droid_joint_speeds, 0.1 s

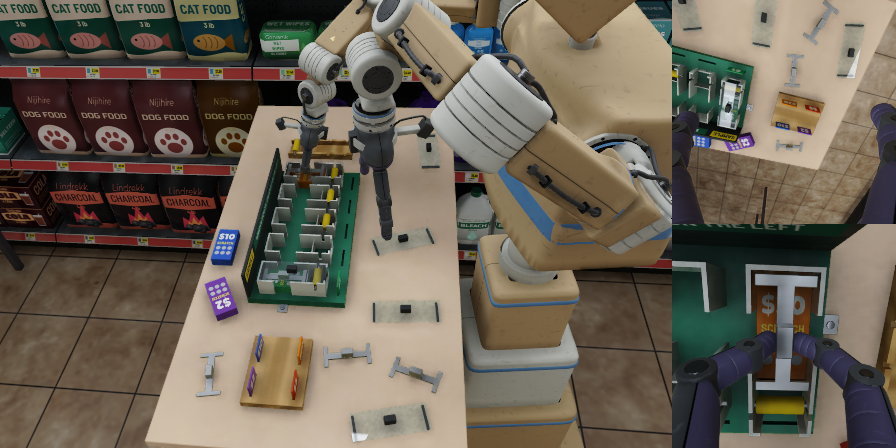R joints 90 31 -125 74 -49 -1 -126, 495 -335 75, 20 -3 -98, -12 -99 1, 7, tips 0 -12 145, 0 12 146. L joints 135 15 -101 100 -83 42 93, 342 143 411, 0 0 -100, -18 98 0, 126, tips 0 75 146, 0 -74 147. Torso joints 635. Base. Camera 376 806 1051, 3 -69 -72, -100 1 -6

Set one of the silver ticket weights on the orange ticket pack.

[-0.06, -0.02, -0.01, -0.03, 0.04, -0.02, 0.00, 1.00, 0.000, 0.000, 0.000, 0.000, 0.000, 0.000, 0.00, 0.00, 0.00, 0.00, 0.00, 0.00, 0.00, 0.00, 0.000, 0.000, 0.000, 0.000, 0.000, 0.000, 0.000, 0.000, 0.000, 0.00]
